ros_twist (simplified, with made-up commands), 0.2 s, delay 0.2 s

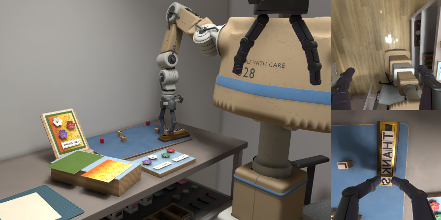R -6 -523 60, 1 0 -100, 8 100 0, 18, tips 0 -17 146, 0 18 146. L 440 212 437, 0 0 -100, 0 -100 0, 126, tips 0 75 146, 0 -74 147. Base. Camera 975 509 511, -66 -71 -25, -73 68 2

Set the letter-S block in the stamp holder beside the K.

right_twist: {linear: {x: 0.001, y: 0.001, z: -0.025}, angular: {x: 0.00, y: 0.00, z: 0.00}}
right_gripper: {position: 0.003}
right_thumb: {thumb_x: 0.000, thumb_y: 0.000, thumb_z: 0.000}
right_index: {index_x: 0.000, index_y: 0.000, index_z: 0.000}
left_twist: {linear: {x: 0.000, y: 0.000, z: 0.000}, angular: {x: 0.00, y: 0.00, z: 0.00}}
left_gripper: {position: 0.126}
left_thumb: {thumb_x: 0.000, thumb_y: 0.000, thumb_z: 0.000}
left_index: {index_x: 0.000, index_y: 0.000, index_z: 0.000}
cmd_vel: {linear: {x: 0.000, y: 0.000}, angular: {z: 0.00}}
